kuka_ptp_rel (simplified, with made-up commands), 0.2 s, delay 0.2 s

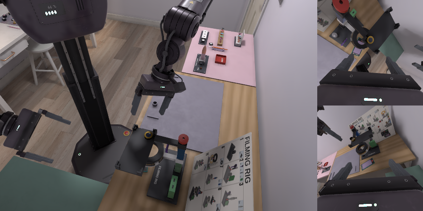R joints 96 88 -148 128 6 6 -102, 381 -164 291, 50 71 -50, 60 -70 -39, 110. L joints 88 58 -100 119 -56 1 -39, 430 121 317, 9 -40 -91, -15 -91 39, 95. Torso joints 937. Base. Camera 807 -78 833, -56 35 -75, 50 86 3

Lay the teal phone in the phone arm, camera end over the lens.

R: PTP_REL {A1 0.21, A2 0.36, A3 0.17, A4 0.23, A5 -0.49, A6 -0.03, A7 -0.01}
L: PTP_REL {A1 -0.90, A2 1.54, A3 -1.28, A4 3.31, A5 2.00, A6 -4.79, A7 18.13}
SET_torso({t1 -1.5})
